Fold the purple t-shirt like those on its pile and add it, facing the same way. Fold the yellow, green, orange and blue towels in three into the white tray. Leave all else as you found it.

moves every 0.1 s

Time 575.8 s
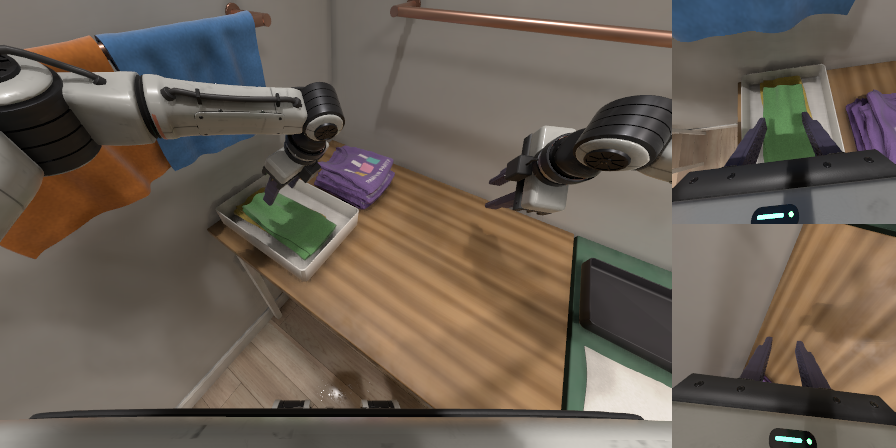C551 R586589345516583554478556420044e628535255 L462596355457585530558501582066e424525302 E500550

R499499500 L499499499 B482499539
B477499549
R499500500 L499500499 B473499557
B470498563
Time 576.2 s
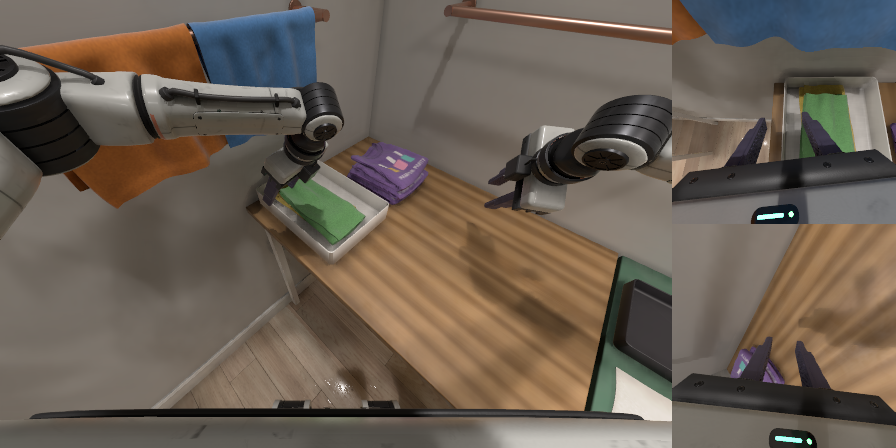C551 R585589345516583554478556420044e629535254 L461596355457585530558500582066e427525306 E500550

R499499500 L499500500 B468498569
B466498573
B465497575
B465497576
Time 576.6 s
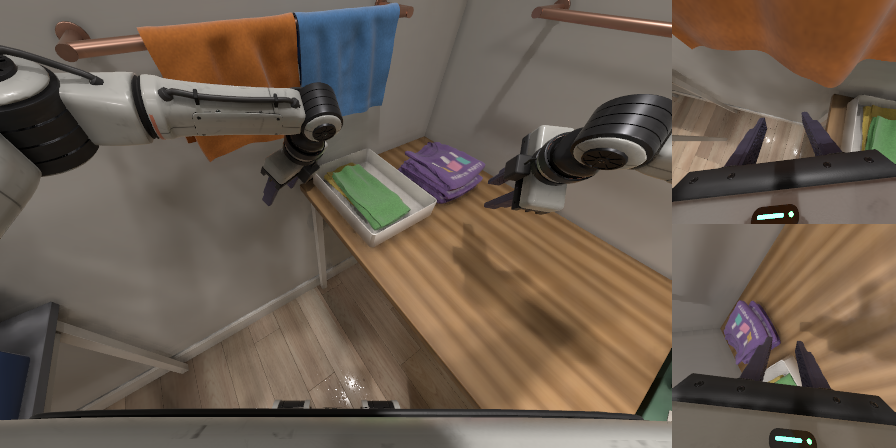C551 R585589345516583554478556420044e628535256 L461596355457585530558500582066e424525302 E500550

B466498574
L500500500 B467498570
B470498565
B473498559
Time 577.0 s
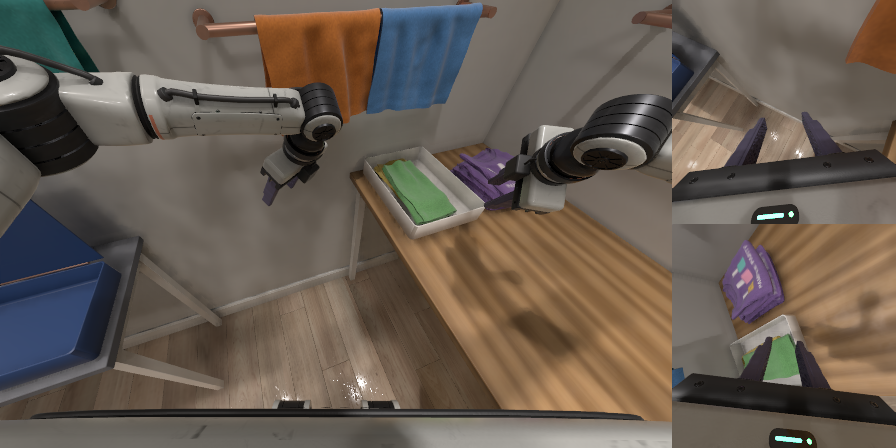C550 R585589345516583554478556421044e629535254 L461596355457585531558500581066e426525306 E500550

B476499551
B480499542
R501500499 L501500500 B486499532
B491500521
